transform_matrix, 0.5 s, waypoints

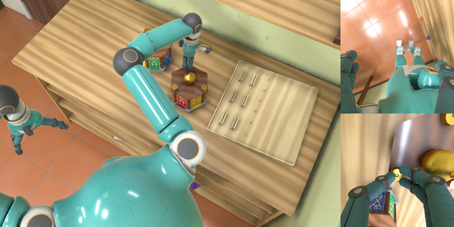R 448 -463 156, -3 2 -100, -70 72 4, 6, tips 0 -12 146, 12 11 147, -12 11 147. L 299 147 376, 0 0 -100, 0 -100 0, 126, tips 0 75 145, 12 -74 147, -12 -74 147. Base. Camera -225 -51 1257, 41 -19 -89, -47 -88 -3
right matrix: -0.718 -0.696 -0.029 0.448 -0.696 0.717 0.024 -0.463 0.004 0.037 -0.999 0.156; gripper: 0.006; thumb: 0.000 -0.012 0.146; index: 0.012 0.011 0.147; middle: -0.012 0.011 0.147
left matrix: 1.000 0.000 0.003 0.299 0.000 -1.000 0.000 0.147 0.003 0.000 -1.000 0.376; gripper: 0.126; thumb: 0.000 0.075 0.145; index: 0.012 -0.074 0.147; middle: -0.012 -0.074 0.147
base: 0.000 0.000 0.000

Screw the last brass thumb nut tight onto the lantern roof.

right matrix: -0.917 0.399 0.014 0.449 0.399 0.916 0.035 -0.462 0.001 0.038 -0.999 0.151; gripper: 0.007; middle: -0.012 0.012 0.147
left matrix: 1.000 0.000 0.002 0.301 0.000 -1.000 0.001 0.146 0.002 -0.001 -1.000 0.376
